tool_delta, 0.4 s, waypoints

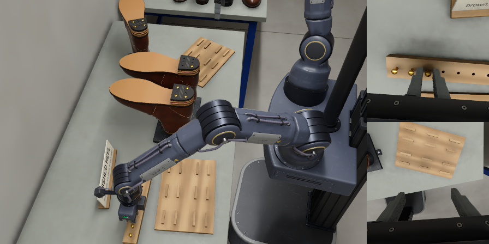R 133 896 1307, 0 100 0, 27 1 96, 82. L -169 1147 556, 0 100 -1, 14 1 99, 18. Base. Camera 1189, -1 77 63, 100 1 0

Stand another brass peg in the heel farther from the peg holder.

R500500500500500500500 L500501497499500501482 B500500500
